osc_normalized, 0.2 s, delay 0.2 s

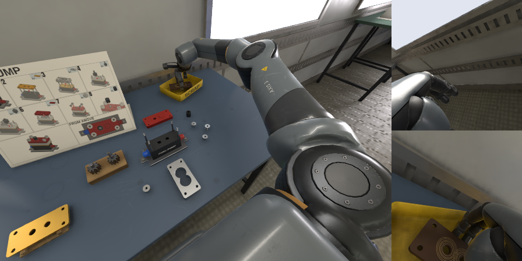R 780 -349 852, -1 0 -100, 96 -29 -1, 53, tips 17 12 124, 27 81 125, 6 82 125, -14 42 57. L 313 566 1011, 0 1 -100, -70 -71 -1, 96, tips 17 13 122, 29 -106 123, 6 -107 125, -18 -107 121. Base. Camera 118 -41 1284, 57 -35 -74, -52 -85 0

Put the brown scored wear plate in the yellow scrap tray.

[0.001, -0.002, -0.004, 0.013, -0.003, 0.014, -0.20, -0.001, -0.011, 0.001, 0.000, 0.010, 0.001, 0.000, 0.010, 0.001, 0.000, 0.000, 0.000, 0.000, 0.000, 0.000, 0.000, 0.000, 0.000, -1.00, 0.000, 0.000, 0.000, 0.000, 0.000, 0.000, 0.000, 0.000, 0.000, 0.000, 0.000, 0.000, 0.000, 0.000, 0.000]
